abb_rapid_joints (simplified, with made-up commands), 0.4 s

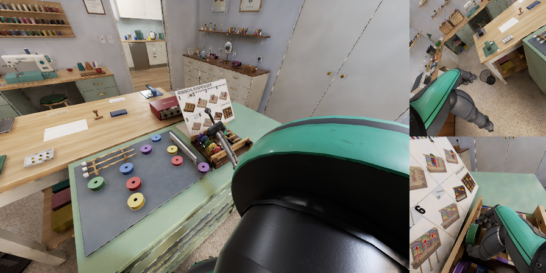R joints 8 21 26 91 -15 -62 94, 496 -609 59, 62 -12 -78, -19 -98 0, 33, tips 15 13 124, 15 78 125, 6 45 62, -10 43 55, -22 42 51. L joints -14 86 62 107 90 -98 14, 396 451 455, 0 0 -100, -100 0 0, 96, tips 15 12 123, 21 -106 124, 4 -106 125, -13 -107 122, -28 -104 102. Torso joints 343. Base. Head -48 37. Camera 102 -65 562, 50 -59 -63, -74 -67 4
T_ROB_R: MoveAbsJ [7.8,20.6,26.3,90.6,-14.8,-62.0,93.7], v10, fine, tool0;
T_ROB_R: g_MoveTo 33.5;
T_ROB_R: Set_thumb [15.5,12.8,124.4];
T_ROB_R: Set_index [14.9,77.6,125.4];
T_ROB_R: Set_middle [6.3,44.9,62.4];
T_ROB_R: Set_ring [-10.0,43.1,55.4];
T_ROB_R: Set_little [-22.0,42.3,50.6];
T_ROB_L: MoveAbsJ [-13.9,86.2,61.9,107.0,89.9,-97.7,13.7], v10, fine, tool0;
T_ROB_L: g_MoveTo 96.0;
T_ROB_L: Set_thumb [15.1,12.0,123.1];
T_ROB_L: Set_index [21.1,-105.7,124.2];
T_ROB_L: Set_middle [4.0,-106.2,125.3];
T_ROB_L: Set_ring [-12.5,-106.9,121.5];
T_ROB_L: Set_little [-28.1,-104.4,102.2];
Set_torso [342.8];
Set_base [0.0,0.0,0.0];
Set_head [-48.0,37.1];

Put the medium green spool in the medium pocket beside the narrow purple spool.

T_ROB_R: MoveAbsJ [7.9,20.6,26.3,90.6,-14.8,-62.0,93.7], v10, fine, tool0;
T_ROB_R: g_MoveTo 36.2;
T_ROB_R: Set_thumb [15.5,10.1,124.6];
T_ROB_R: Set_index [14.8,78.7,125.4];
T_ROB_R: Set_ring [-10.2,43.4,55.3];
T_ROB_R: Set_little [-21.6,42.3,50.5];
Set_base [0.0,0.1,0.0];
